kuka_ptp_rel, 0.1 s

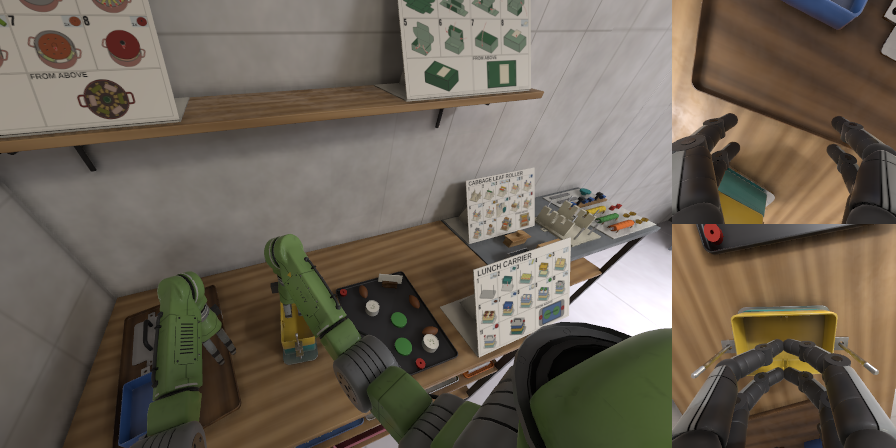R joints -18 12 41 56 126 141 -28, 550 -37 996, 0 -1 -100, -99 14 0, 0, tips 18 -7 146, 18 6 146, -18 6 146, -18 -7 145. L joints 0 3 46 54 133 130 -16, 549 206 948, 0 -1 -100, 86 52 -1, 105, tips 18 61 147, 18 -60 147, -18 -61 147, -18 61 147. Torso joints 833. Base. Camera 116 -12 1689, 72 -25 -64, -32 -95 1

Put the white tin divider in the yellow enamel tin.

R: PTP_REL {A1 0.12, A2 -0.13, A3 0.11, A4 0.08, A5 -0.01, A6 0.08, A7 -0.16}
L: PTP_REL {A1 -0.14, A2 -0.05, A3 0.06, A4 0.04, A5 -0.10, A6 0.07, A7 0.09}
L: GRIP(105.3)
SET_base({forward -0.3, left 1.3, turn_left -0.04})
